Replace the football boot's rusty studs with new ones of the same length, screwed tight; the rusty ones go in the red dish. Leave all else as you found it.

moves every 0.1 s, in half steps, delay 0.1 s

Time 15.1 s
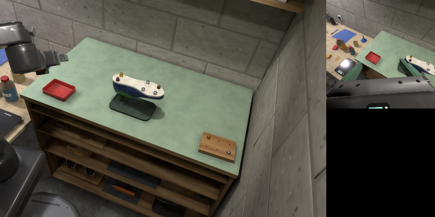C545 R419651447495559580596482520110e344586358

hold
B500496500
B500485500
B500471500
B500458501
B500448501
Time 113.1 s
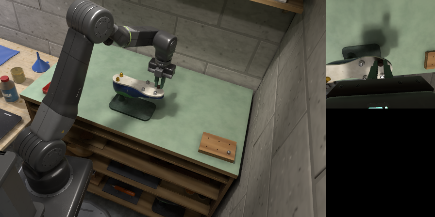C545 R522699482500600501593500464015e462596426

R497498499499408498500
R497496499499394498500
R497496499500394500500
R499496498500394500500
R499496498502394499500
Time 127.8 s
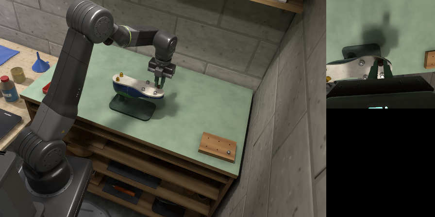C545 R522698482500600500593500464015e462596426

R499498498500454500500
R499498498500408500500
R497498499502394499500
R497498499502394499500
R497498499500394500500
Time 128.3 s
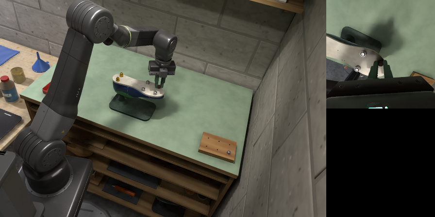C545 R522698482500600500592500538015e462596426

R497498499500394500500
R497498499502394499500
R497498499502392499500
R497498499500392500500
R497498499500394500500
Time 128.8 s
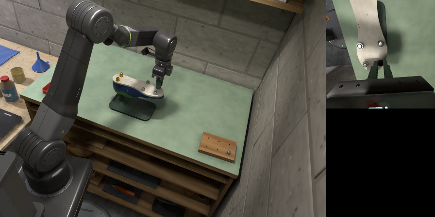C545 R522698482500600500515500599015e462596426

R497498499500394500500
R497498499500394500500
R497498499500392500500
R497498499502392499500
R497498499502394499500
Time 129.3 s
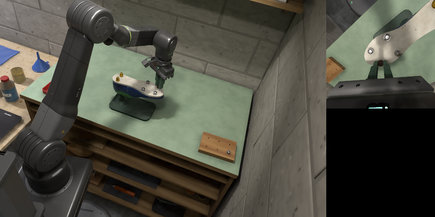C545 R522698482500600500423500564015e462596426

R497496499500394500500
R497496499500394500500
R497496499502394499500
R499496498502392499500
R499496498500392500500
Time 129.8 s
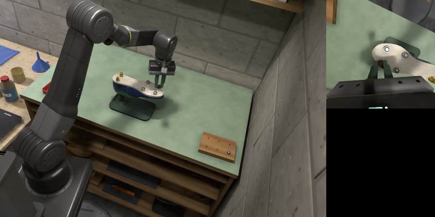C545 R522698482500600500406500467015e462596426

R499496498499394498500
R497496499501394497500
R497496499502394499500
R499496498500394500500
R499496498500392500500
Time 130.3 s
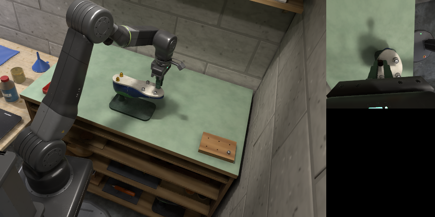C545 R522698482500600500479500402015e462596426

R499496498502392499500
R497496499502394499500
R497496499502402499514
R497496499500438500509
hold
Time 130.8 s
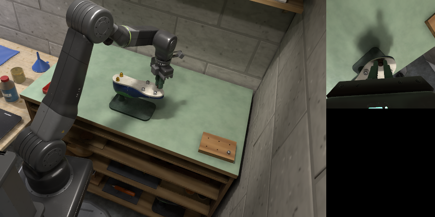C545 R522698482500600500562500422015e462596426

hold
hold
hold
R498500496502506499500
R498498496502540499500
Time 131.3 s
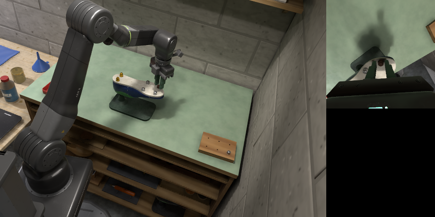C545 R522698482500600500562500421024e462596426

R497498499500578500500
R497498499500592500500
R497498499500594500500
R498498496500596500500
R497500499500596500500
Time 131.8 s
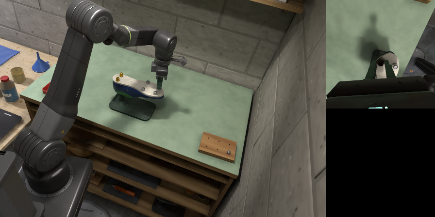C545 R522698482500600500482500402024e462596426

R497498499500594500500
R497498499500594500500
R498498496500596500500
R498498496500596500500
R497498499500594500500
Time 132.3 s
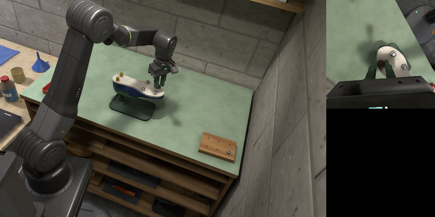C545 R522698482500600500411500454024e462596426

R497498499500594500500
R497498499500596500500
R497498497500596500500
R497498497500594500500
R499498498500588500500
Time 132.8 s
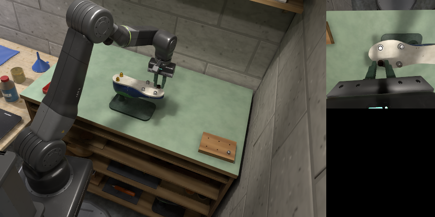C545 R522698482500600500410500543024e462596426

R499498498500554500500
R497498497500518500500
hold
R497498499502500499476
hold
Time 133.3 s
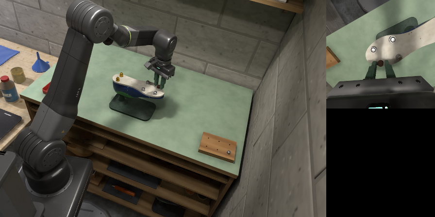C545 R522698482500600500423500563024e462596426

hold
hold
hold
hold
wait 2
R497498499500454500500
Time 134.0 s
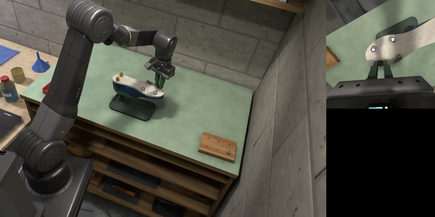C545 R522698482500600500423500563015e462596426

R497498499500408500500
R497498499500396500500
R497498499500396500500
R497496499500394500500
R499496498502392499500
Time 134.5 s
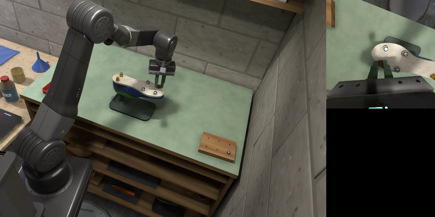C545 R522698482499600500404499473015e462597426

R499496498502394499500
R499496498501394497500
R497496499501394497500
R497494499500396500500
R497492499500396500500
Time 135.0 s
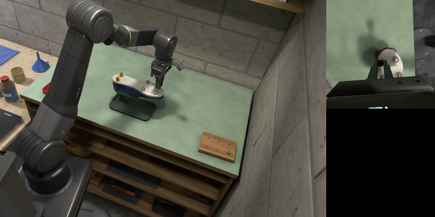C545 R522698482500600500472500404015e462597426

R499490498502396499500
R497488499502396499500
R497494497500404500500
R497498497500442500500
R499498498500480500500
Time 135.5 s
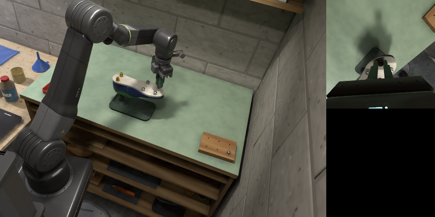C545 R522697482500600500554500416015e462596426

R499498498
hold
R497496497
R497486497
R495472498502500499500
R480456500504498498500
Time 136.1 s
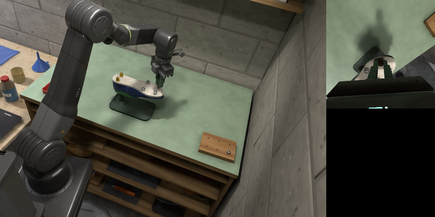C545 R522695482500600500555500417015e461595425

R461448499505494496500
R434456502510488493500
R413468504518484490500
R402480504522482486500
R398490504525480487500
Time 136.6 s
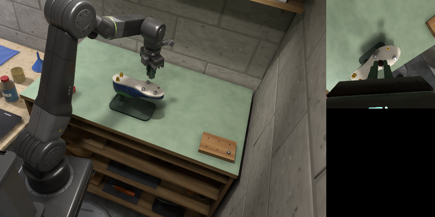C545 R506684483506599511564505423015e445585412

R398500504526478489500
R400506505528478488500
R403510506528478490500
R403512506527478493500
R401516507526476494500
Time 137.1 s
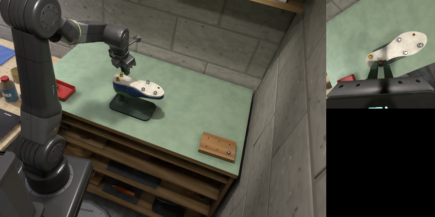C545 R478685485512592538579514440015e432579396

R398520506526474495500
R396524505524474496500
R396526505519474499500
R396530505513472499500
R397536502505472502500
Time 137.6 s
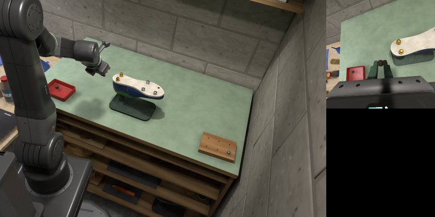C545 R450692487505581558591520465015e427579392

R396542501499474503500
R398544500496474500500
R400548499497474499500
R400552501503474501500
R403558502509476505500
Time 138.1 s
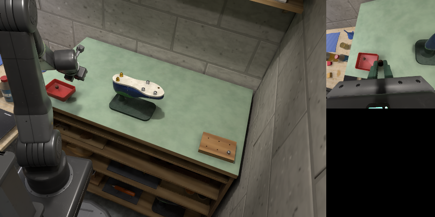C545 R422704487490581558597520489015e421581403

R410562503510478504500
R433562500504484500500
R457556496496490500500
R480534498496494500500
R495512498497498499500
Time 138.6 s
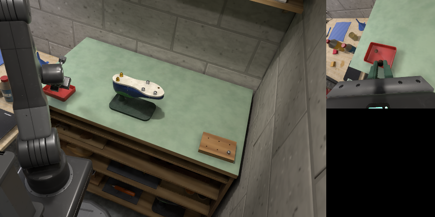C545 R405720488480579558598522504015e411588419

hold
hold
hold
hold
R503500501
R504500500
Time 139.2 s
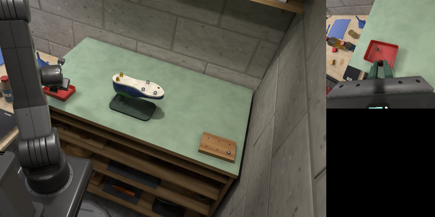C545 R404720488480580557598521505015e411588420

hold
hold
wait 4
R495508515
R491520530
R488536538
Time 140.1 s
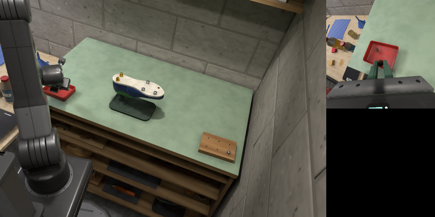C545 R404722491480580557598521505015e410590424

R488546538
R490546528
R494540518
R497530508
R499520503502500499514
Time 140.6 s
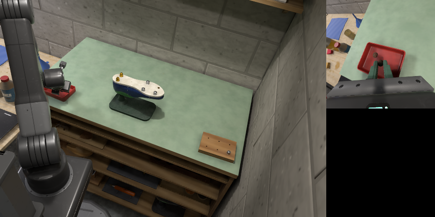C545 R401734498480580557598521505015e405599438

R500510500502500499509
hold
hold
hold
hold
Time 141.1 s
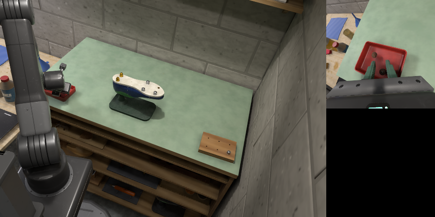C545 R401736499480579558598521505024e405600439

hold
hold
hold
R501468497
R504434498501500502500
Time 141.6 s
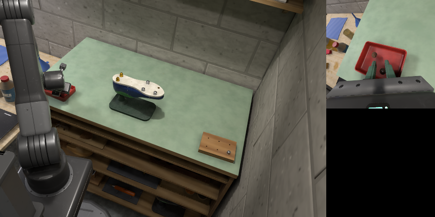C545 R401733499480579557598521505024e405598437

R518414492505504502500
R536408487508508503500
R557414480498512501500
R575428473488516497500
R585440470488518497500
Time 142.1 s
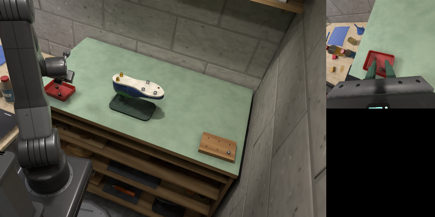C545 R413710494485580558598521496024e417584413

R593448469490520498500
R598452470497522499500
R600458469504524500500
R602464468504528500500
R603470467501530502500
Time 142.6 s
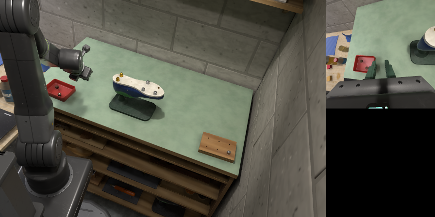C545 R439697485498581559594521474024e426579393

R605474466498538505500
R607478466499546509500
R609482465501550513500
R609484465502554514500
R609488465503556516500
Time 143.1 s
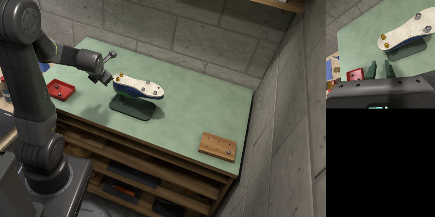C545 R468691476514581557572531438024e429578385

R606490464505558517500
R606492464508558518500
R604496465510558518500
R603500465510558518500
R599502467510558518500
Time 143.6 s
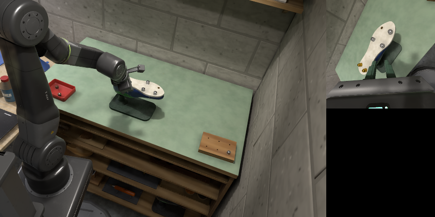C545 R496689466528581552524546415024e433578387

R599502467511558517500
R601504466514558518500
R600506464516558517500
R600508464517558515500
R602512463519556514500
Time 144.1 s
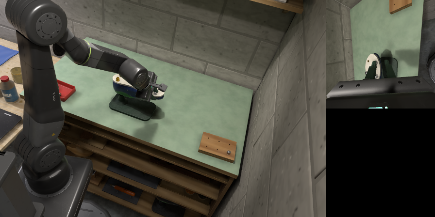C545 R523690456541580544470557424024e442580394

R604514463520556516500
R604516463518556516500
R604518463515554520500
R601522462510552524500
R598526461505552528500
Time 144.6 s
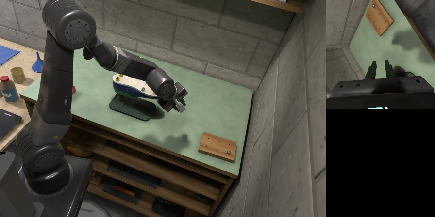C545 R552695446545583534428556460024e460586400

R594528460500550530500
R592530461496546532500
R589532460494544533500
R588536461494542533500
R587538463492538532500
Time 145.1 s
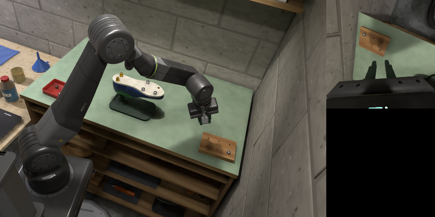C545 R578704435527595514404528497024e485600406

R585540464492532532500
R581544466490524528500
R578548465489516524500
R568550471491510519500
R558550478495506513500
